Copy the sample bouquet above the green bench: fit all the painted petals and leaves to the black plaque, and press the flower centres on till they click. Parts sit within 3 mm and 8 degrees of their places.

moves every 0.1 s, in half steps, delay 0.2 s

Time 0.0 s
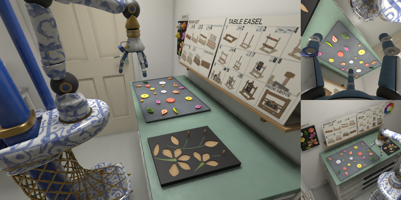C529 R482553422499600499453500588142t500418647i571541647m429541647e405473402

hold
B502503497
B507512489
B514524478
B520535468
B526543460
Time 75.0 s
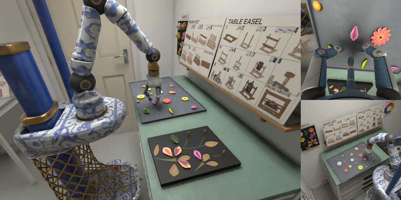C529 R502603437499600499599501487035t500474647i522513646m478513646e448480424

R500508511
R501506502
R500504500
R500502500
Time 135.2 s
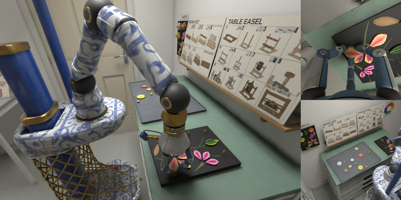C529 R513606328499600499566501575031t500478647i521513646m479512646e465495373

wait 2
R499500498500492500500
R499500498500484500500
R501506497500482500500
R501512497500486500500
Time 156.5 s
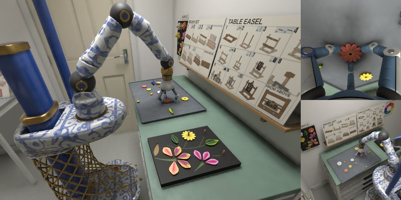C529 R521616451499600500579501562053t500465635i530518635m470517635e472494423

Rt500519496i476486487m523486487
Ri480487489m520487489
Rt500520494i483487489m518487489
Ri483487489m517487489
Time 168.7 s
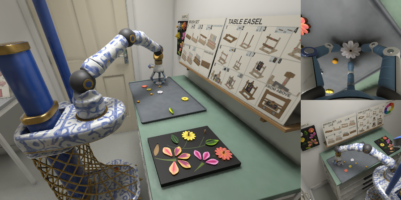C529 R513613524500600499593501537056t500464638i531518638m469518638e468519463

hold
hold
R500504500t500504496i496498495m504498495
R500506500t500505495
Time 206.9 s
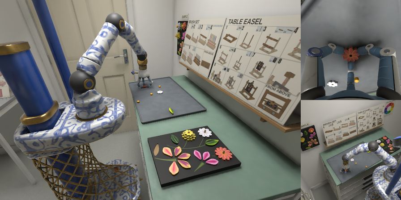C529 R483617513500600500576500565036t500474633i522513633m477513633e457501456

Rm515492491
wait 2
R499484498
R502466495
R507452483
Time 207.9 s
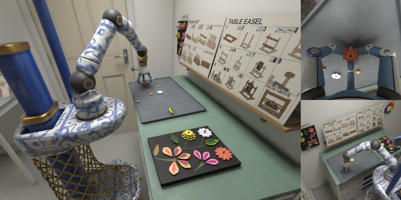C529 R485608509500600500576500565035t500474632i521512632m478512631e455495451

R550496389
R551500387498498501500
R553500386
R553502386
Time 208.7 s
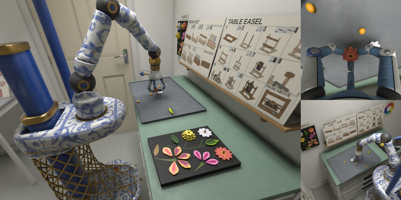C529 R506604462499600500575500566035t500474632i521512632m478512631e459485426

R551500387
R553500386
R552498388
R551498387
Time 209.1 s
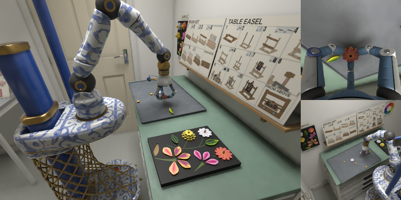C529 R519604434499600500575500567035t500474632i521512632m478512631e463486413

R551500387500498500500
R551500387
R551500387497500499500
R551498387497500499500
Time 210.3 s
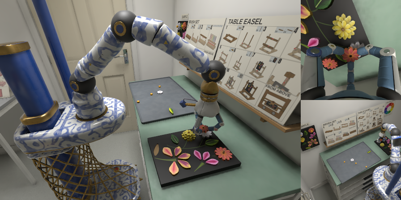C529 R551604363499600500573501568035t500474632i521512632m478512631e482505383

R529504439499498498500
R523504452
R517506464
R510508480
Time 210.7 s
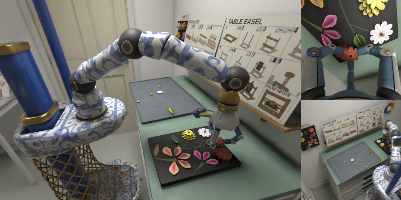C529 R559605346499600501573501569035t500474632i521512632m478512631e487518375

R505510490497500499500i484492490
R503506497
R500504500
hold
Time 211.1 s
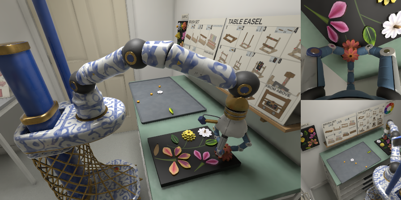C529 R562606341499600500573501569035t500474632i521512632m478512631e489524372

R500502500
hold
hold
hold
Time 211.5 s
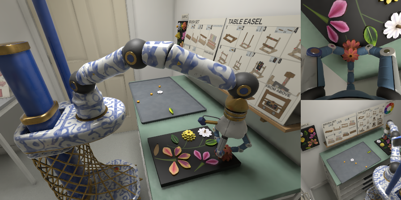C529 R562607341499600499573501569035t500474632i521512632m478512631e489524372

R499504503
R499512504
R501514504
R501512502
R500510500
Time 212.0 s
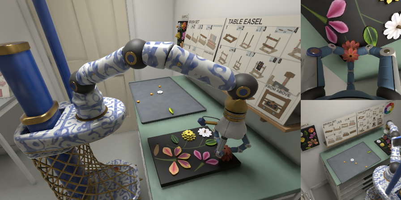C529 R562609341499600499573501569035t500474632i521512632m478512631e489524372

R500510500
R500508500
R500506500
R500504500
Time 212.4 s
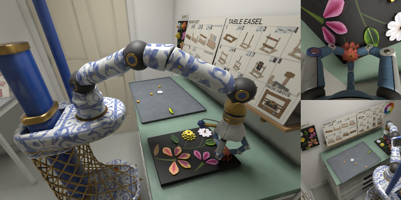C529 R562611342499600499573501569035t500474632i521512632m478512631e490525372

R500504500
hold
hold
Rt500508496i488494493m512494494
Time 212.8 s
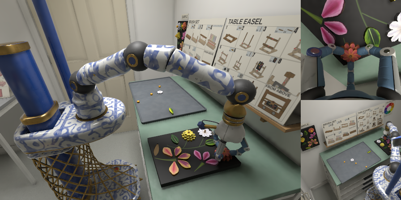C529 R562612342499600499573501569035t500474632i521512632m478512631e490526372

Rt500503499i495498498m504498498
R500498500t500499500i501500500m499500500
Rt500498500i501501500m499501500
Rt500498500i502501500m499501500
Rt500498500i502501500m498501500
Rt500497500i503502500m497502500
Ri503502500
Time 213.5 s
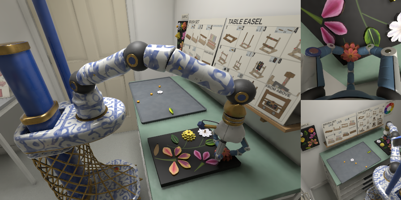C529 R562612342499600499573501569039t500472632i523513632m476513632e490525372

Ri502501500
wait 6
R500498500
hold
R500498500
Ri501500500
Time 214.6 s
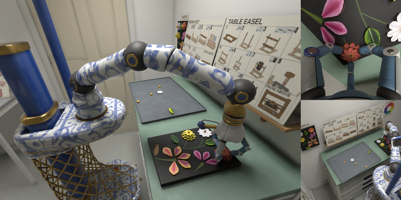C529 R562612342499600499573501569045t500469632i526515632m474515632e490525372

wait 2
R498484505500502500500t500499501i501501501m499501501
R495470515
R487470534500508500500
R478476559500512500500
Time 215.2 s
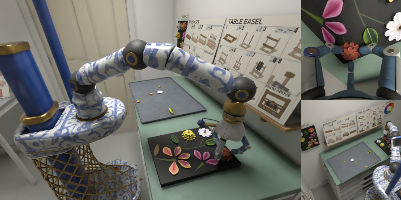C529 R562610342500600499573501568046t500469633i527515633m473515632e490524373

R472484582500516500500
R467494599502520499500
R462498609503524501500
R459498614501524502500
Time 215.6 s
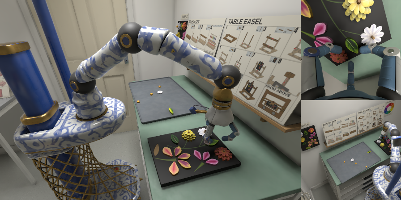C529 R557605357500600499580500560047t500468633i527516633m473516633e485512379

R461500618501524502500
R461500618501524502500
R460500616503524501500
R460500616503524501500
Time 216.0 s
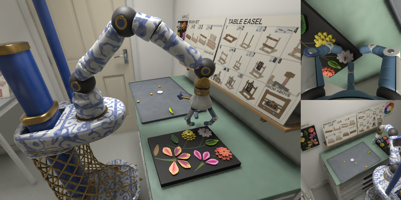C529 R548605382500600499590500545047t500468633i527516633m473516633e480500393

R460500616501524502500
R460500616501524502500
R459498618503524501500
R458498616503524501500
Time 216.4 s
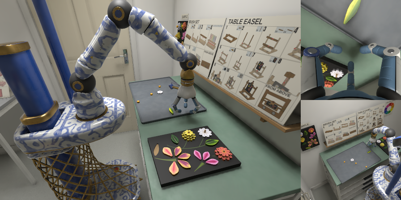C529 R539605407500600499596500527047t500468633i527516633m473516633e474493406

R460500616501524502500
R460500616501524502500
R460500616501524502500
R460500616502524499500
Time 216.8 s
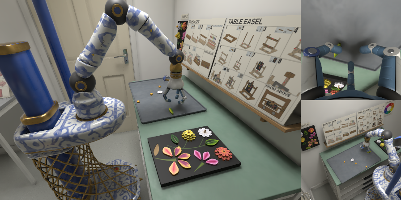C529 R529605436500600499600500507047t500468633i527516633m473516633e468490421

R459500614502524499500
R460498609501522502500
R465500599501520502500
R471502586502518499500
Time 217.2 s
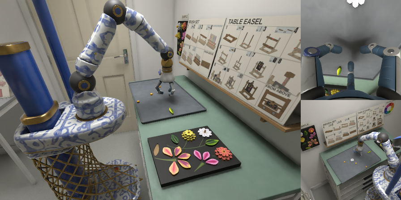C529 R520605461500600499599500488047t500468633i527516633m473516633e463491433

R475504574502516499500
R478506563502514499500
R482514546500510500500
R488516532500506500500
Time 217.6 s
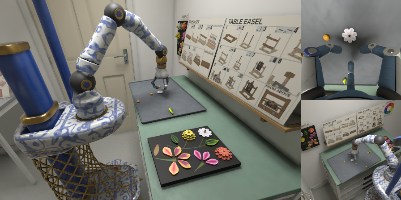C529 R515606476500600499597500477047t500468633i527516633m473516633e461492439

R493514517
R498510507
R501508502
hold
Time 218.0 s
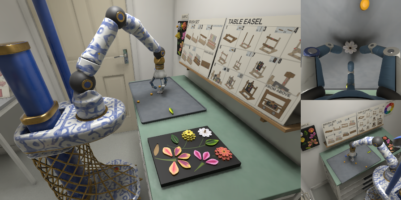C529 R512609482500600499596500473047t500468633i527516633m473516633e461495444

R500502500
hold
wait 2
R499508498501504502500
R499516496
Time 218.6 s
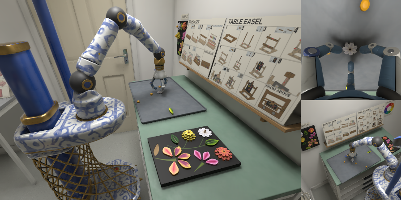C529 R513610483500600499596500473047t500468633i527516633m473516633e462496445

R501524497
R500526500500502500500
R500524500
R499520498
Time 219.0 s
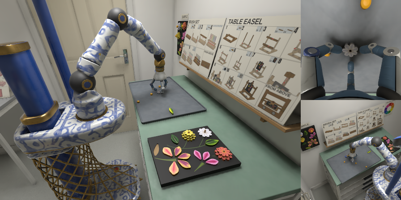C529 R512614482499600499596501471047t500468633i527516633m473516633e464498446

hold
R500504500
hold
Rm499501501
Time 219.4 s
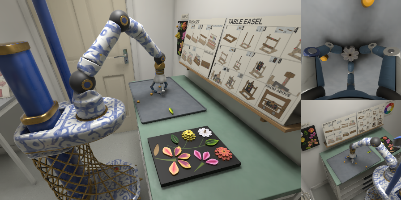C529 R512617482499600499596500471047t500468633i527516632m473516632e464499447

Rt500502499i498499500m502499500
Rt500504500i496498500m504498500
hold
Rt500503500i496498500m504498500
Rt500506500i496498500m504498500
Rt500501500i500499500m500500501
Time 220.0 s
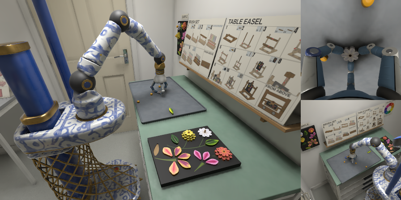C529 R512617482499600500596500471040t500472632i524514632m476514632e464499447

Rt500504498i494496497m506496497
Rt500508495i488493493m512493493
Rt500511494i484491490m516491490
Ri485492491m515492491
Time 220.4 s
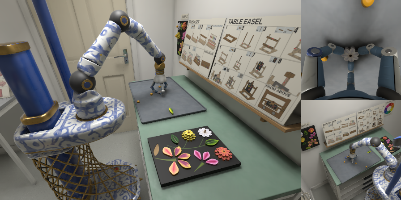C529 R512617482499600499596501471037t500474632i523513632m477513632e464499447

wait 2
R501484497
R502466495
R506452481
R513446464
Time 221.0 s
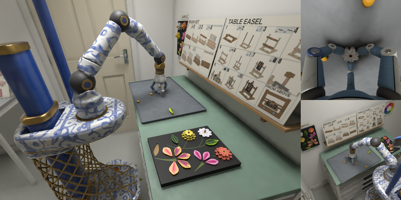C529 R513616482499600499596501471036t500474632i523513631m477513631e464498446

R524456434500502500500
R534472410500504500500
R541488392500506500500
R544496385500506500500
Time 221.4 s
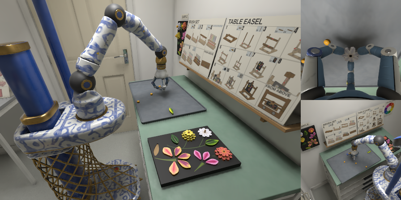C529 R516606474500600500595500470036t500474632i523513631m477513631e461492439

R544500383
R544500385498504501500
R544500385498506501500
R546500382500506500500
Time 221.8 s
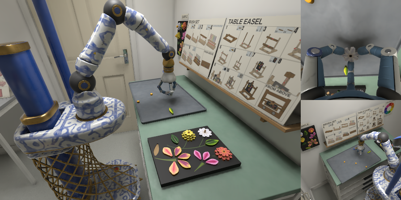C529 R525604450499600501594501467036t500474632i523513631m477513631e465490428

R546498382499506498500
R544500383
R542500385498504501500
R544500383498506501500
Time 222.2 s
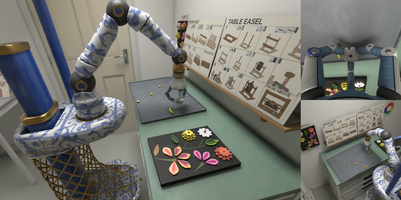C529 R535604424499600501593501463036t500474632i523513631m477513631e470491418

R542498385499506498500
R540498391499504498500
R537500400499504498500t500511494i484493491
R533500412
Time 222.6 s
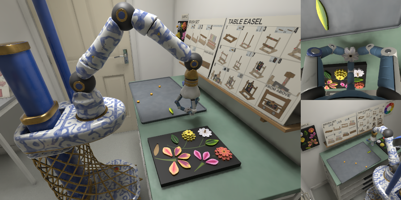C529 R544604399499600501591501459036t500474632i523513631m477513631e477496408

R528500422497504499500
R526504434
R521506450
R513508464500502500500
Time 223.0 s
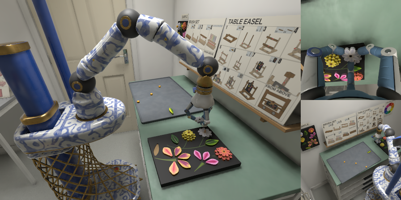C529 R551604379499600500590501457036t500475632i523513631m477513631e483502399

R507508478
R505508490
R501506497499500498500
R500504500i484493492m516493492
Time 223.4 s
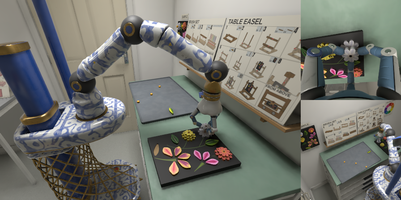C529 R555606370499600500590501456036t500475632i523513631m477513631e486507394

R500502500
hold
hold
hold
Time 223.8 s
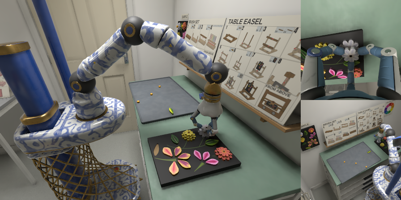C529 R555607370499600500590501456036t500475632i523514632m477514632e486508394

hold
R496506501500498500500
R494512500
R494514500
R498512501498500501500
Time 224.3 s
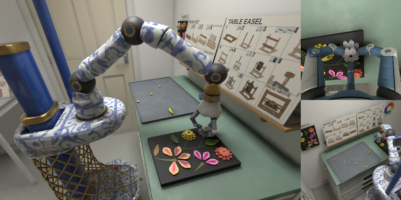C529 R555608370499600500590501457036t500475632i523514632m477514632e486507394

R500510500
R500508500
R500508500
R500506500
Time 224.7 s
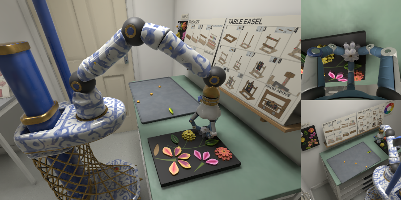C529 R554611370499600499590501457036t500475632i523514632m477514632e487508394

R500504500
R500504500
hold
hold
R500502500t500505497i491496496m509496496
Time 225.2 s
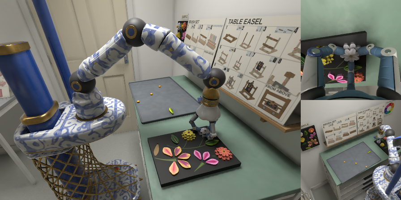C529 R554612370499600499590500457036t500475632i523514632m477514632e487509394

R500500500t500501500i499500500m501500500
Rt500499500i501500500m499500500
Rt500498500i501501500m499501500
Rt500497500i502501500m498501500
R500500500t500497500i502502500m498502500
Rt500494501i505503502m496503502
R500498500m495503502
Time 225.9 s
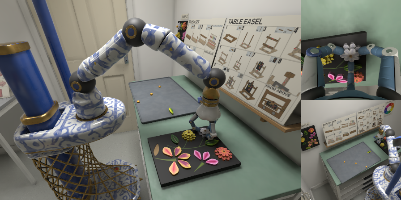C529 R554612370499600499590501457040t500473632i524514632m475514632e487509394

Rt500497501i505502503m495502503
Ri504502502
Ri504501502m497501502
Rm500500499
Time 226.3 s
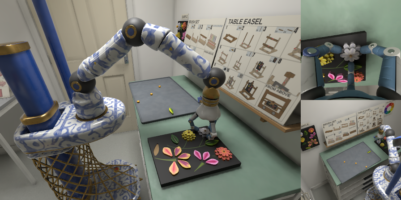C529 R554612370499600499590500457049t500467633i528517633m472517633e487509394

Rm502499499
Ri503501502m502499499
R500498500
R500486500
R499470503i502501501
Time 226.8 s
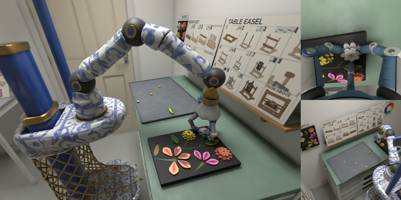C529 R554612370499600499590500457050t500467633i529517634m471517634e487509394

R496452506500502500500i498499498
R493440511500506500500i497499498
R485442522500514500500
R475452536501522502500
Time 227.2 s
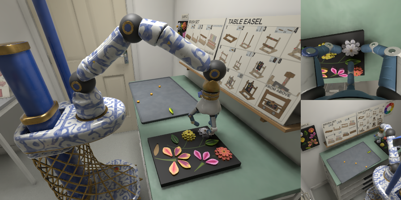C529 R554604371499600499590500456051t500467633i530517634m471517634e485506395

R473472543501526502500
R475494543500526500500
R482506532500520500500
R486508522501512502500
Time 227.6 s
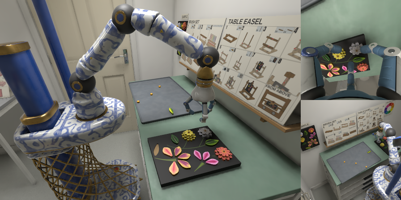C529 R549595378499600499581500441050t500467633i529517633m471517634e479498400

R493506511
hold
hold
hold
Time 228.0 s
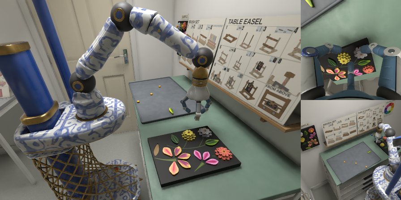C529 R546597382499600499576501435050t500467633i529517633m471517634e477496403

Rt500494505i505503505m495503505
Rt500482512i518510513m482510512
Rt500466514i528516514m472516513
Rt500463508i531518507m469518507
Ri523513501m478513501
Rt500485498i514508498m486508498
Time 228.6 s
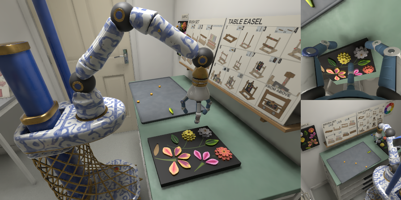C529 R546597382499600499576501435090t500447646i546527646m454526646e477496403

Rm493504499
Rt500496499
hold
Rt500505500i497499500m503498500
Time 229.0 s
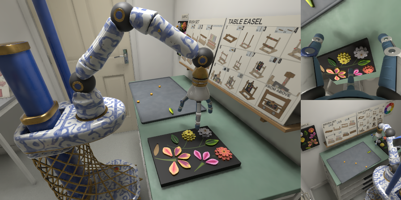C529 R546597382499600499576501435142t500419647i570540647m430540647e477496403

R499494503t500513500i492496500m508495500
R497490503i490494500m510494500
R493490509500502500500t500509500i490494500m509495500
R491490516t500506500i490494500m509495500
